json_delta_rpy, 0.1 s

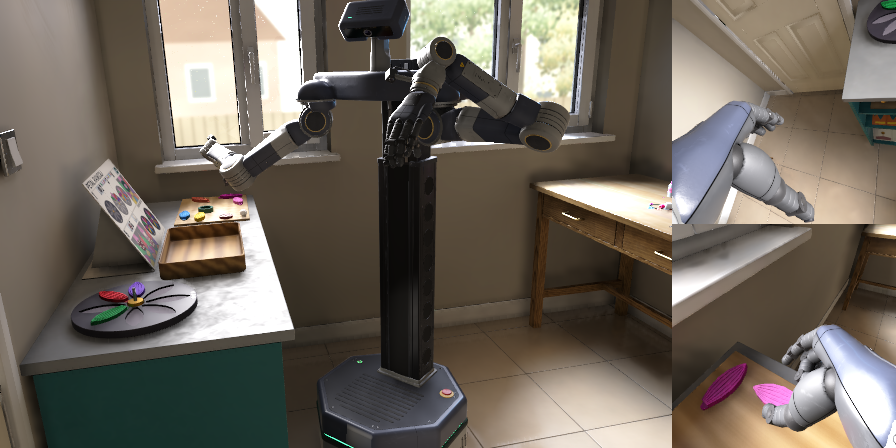R -36 -749 97, -27 -54 -80, -90 44 0, 35, tips 15 12 125, 15 81 125, 7 43 74, -10 40 66, -21 39 59. L 394 296 344, 0 0 -100, -100 0 0, 96, tips 15 12 123, 21 -106 124, 4 -106 125, -13 -107 122, -28 -104 102. Base. Camera 1420 916 547, -75 -60 -28, -61 79 -4

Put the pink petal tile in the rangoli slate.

{"right": {"position": {"x": -5.1, "y": -4.4, "z": -13.1}, "rotation": {"roll": -0.2, "pitch": 0.1, "yaw": -1.3}, "grip": 0.37}}
